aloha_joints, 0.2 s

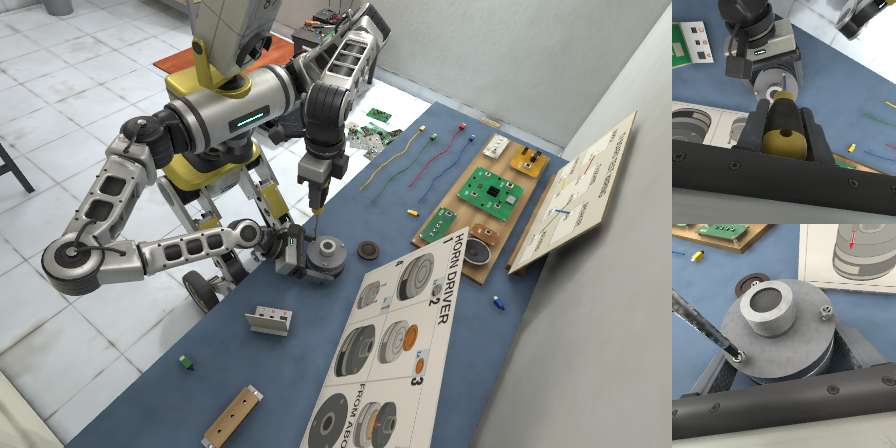R joints 83 55 -102 129 -152 31 58, 440 -51 804, 57 66 -50, 76 -65 0, 92. L joints 136 -1 -112 73 -40 87 85, 403 -55 996, 0 -1 -100, -37 93 -1, 32. Torso joints 238. Base. Camera 749 -440 1538, -39 51 -77, 71 69 10
[2.376, -0.019, -1.950, 1.267, -0.693, 1.523, 1.477, 0.29, 1.453, 0.966, -1.772, 2.259, -2.659, 0.548, 1.007, 0.84, 0.238, 0.000, 0.000, 0.000]

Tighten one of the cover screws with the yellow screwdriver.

[2.435, -0.042, -2.041, 1.269, -0.596, 1.482, 1.944, 0.16, 1.453, 0.966, -1.772, 2.259, -2.659, 0.549, 1.008, 0.80, 0.238, 0.000, 0.000, 0.000]
